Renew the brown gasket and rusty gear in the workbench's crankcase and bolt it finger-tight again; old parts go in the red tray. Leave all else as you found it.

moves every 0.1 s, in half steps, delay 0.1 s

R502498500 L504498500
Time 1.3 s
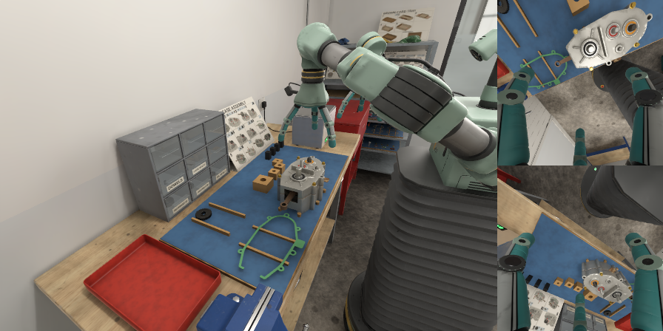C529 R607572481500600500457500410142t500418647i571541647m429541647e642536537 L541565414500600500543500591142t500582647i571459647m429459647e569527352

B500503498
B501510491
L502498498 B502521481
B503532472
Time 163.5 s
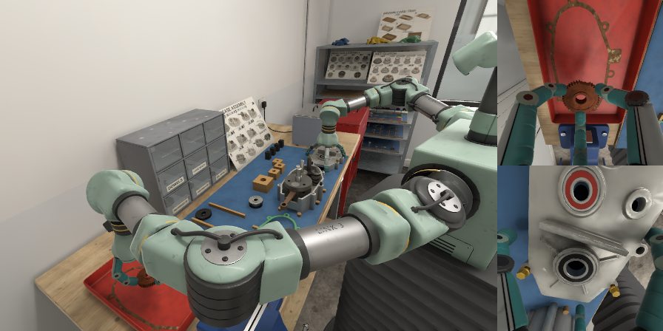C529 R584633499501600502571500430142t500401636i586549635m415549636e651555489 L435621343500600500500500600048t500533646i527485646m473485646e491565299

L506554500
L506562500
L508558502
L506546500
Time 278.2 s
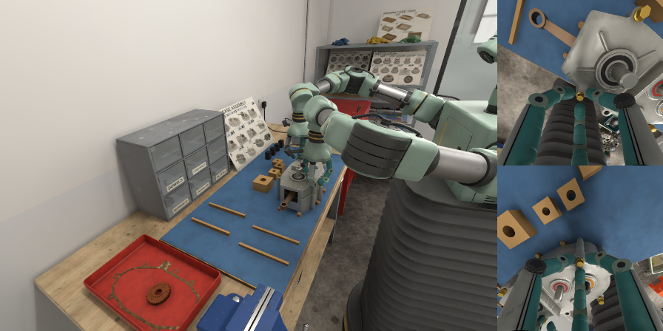C529 R546609470500600500599500513021t500482646i516509646m484509647e607543506 L550609419500600500439500579021t500519647i516491646m484490646e557548349

R504498498500356500500 L504498500500354500500
R502498498500358500500 L504498500498354500500
R502498500498358500500 L502498498498354500500e494530506
R502496500500358500500 L502498500498352500500
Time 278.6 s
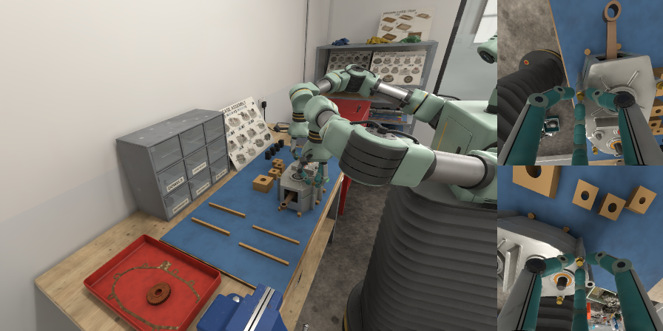C529 R546609470500600500555500583021t500482646i516509646m484509647e607542506 L550609419500600501400500505021t500519647i516491646m484490646e556552349

R502498500500358502500 L502498500500354500500
R502496498500358502500 L502496500500354500500
R504498498498358500500 L502498498500354500500
R504498500500356500500 L502498498500354500500
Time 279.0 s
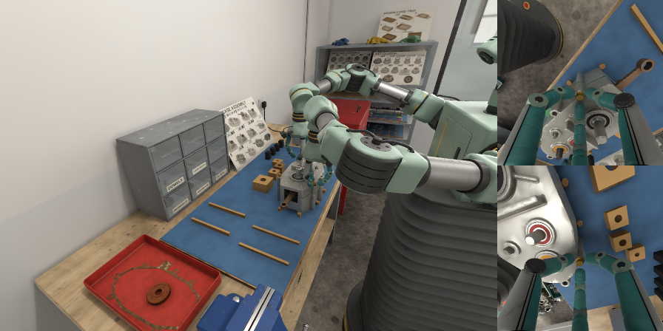C529 R546609470500600500475500597021t500482646i516509646m484509647e607541505 L550609419500600500431500427021t500519647i516491646m484490646e555557349

R502498500500356500500 L504498500500354500500
R502498500500356500500 L504498500500354500500
R502496498500366500500 L504498500500362500500
R502498498500404500500 L502498498500402500500
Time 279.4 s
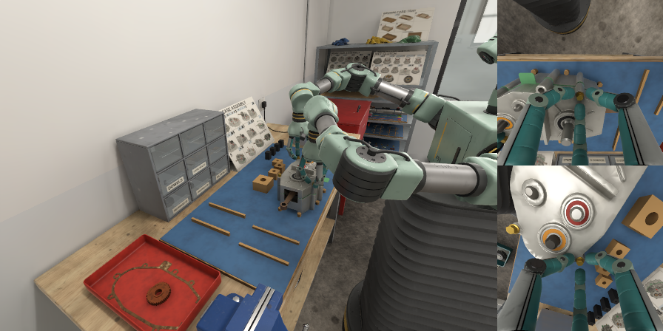C529 R546609470500600500407500536021t500482646i516509646m484509647e607541505 L550609419500600500521500402021t500519647i516491646m484490646e554563350

L502498498500448500500
R504498500
R504498500500498500500
hold
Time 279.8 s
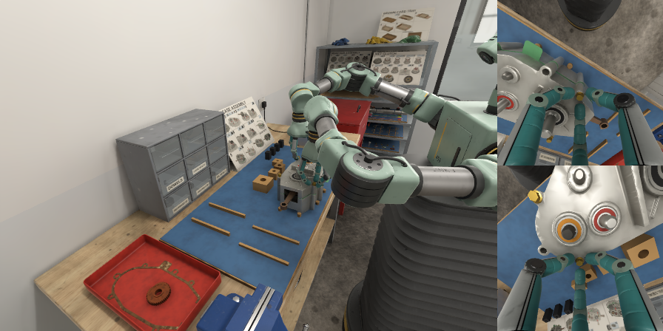C529 R546609470500600500400500505021t500482646i516509646m484509647e607540505 L550609419500600500552500415021t500519647i516491646m484490646e554565350

Rt500503500i496499500m504498500 Lt500496500i496502500m502502501
Rt500504500i496498500m505497500 Lt500495500m503502501
Rt500504500i496498500 L502496500t500495500i496502500m504502500
Rt500504501i496498500m505497500 Lt500495500i495502500m505503500
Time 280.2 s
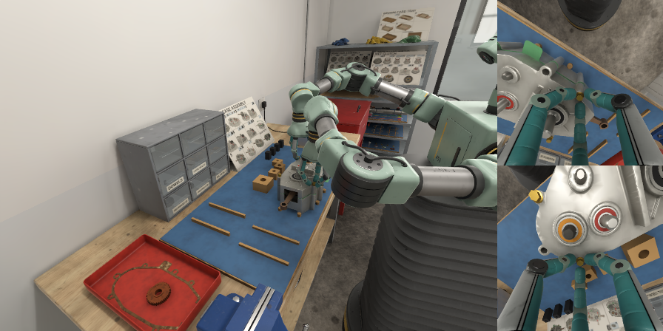C529 R546609470500600500400500505014t500485646i513508647m487507647e607540505 L550609419500600500552500414015t500515647i513493647m486492647e554565350

Rt500504501i496498500m505497500 Lt500495500i496502500m505503500
Rt500505500i496498500m505497500 Lt500495500i495503500m504503500
Rt500502499i498499499m503498498 Lt500500499i500501500m505503500
Rt500505497i494496496m507496495 Lt500496498i496503498m504502498
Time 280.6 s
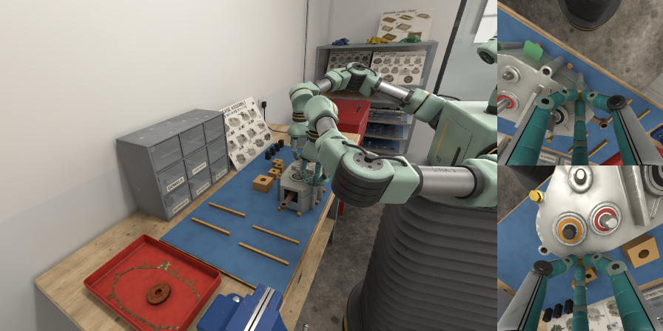C529 R546609470500600500400500505008t500488648i511507648m490506648e607540505 L550609419500600500552500414008t500511648i510494648m489494648e554564350

R502498500500508500500 L502500500500508500500t500494497i493504496m507504496
R502498500500548500500 L502500500500548500500t500495498i495503497m504502497
R502496498500594500500m506497497 L502498500500596500500
R502498498500628500500i494497497 L502498500500632500500
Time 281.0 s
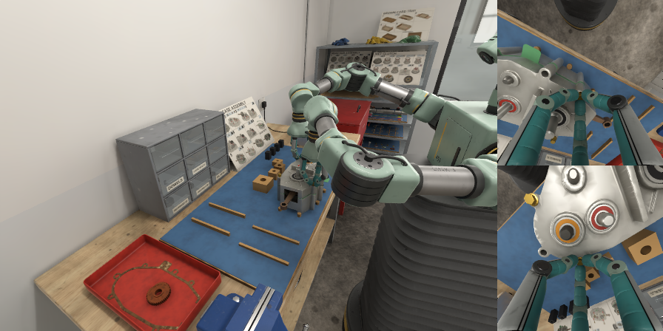C529 R546609470501600500402501518007t500488647i511506646m491506647e607541505 L550609419500600500539500408006t500511647i510494647m490494647e554564350

R502498498500640500500i494498497m505496497 L502498500500644500500
R502498500500644500500 L502498500500648500500i495503497m505503497e504474500
R504498500500644500500 L502498500500648500500t500495498
R504498500500644500500i496500498m504494497 L502498500500648500500i494504497
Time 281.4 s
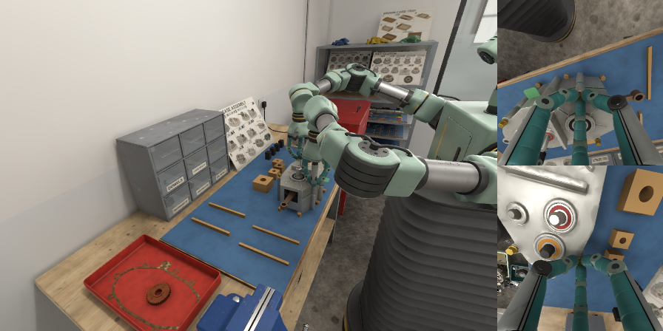C529 R546609470500600499456501590006t500488646i510505646m491506647e607542505 L550609419500600500448500415006t500511647i510494647m490495647e555558350

R504498500502644500500 L502498500500648500500
R502498500502644500500 L502498500502648500500m505503497
R502498500502644500500 L502498500502648500500
R502498500500644500500 L502498500502648500500
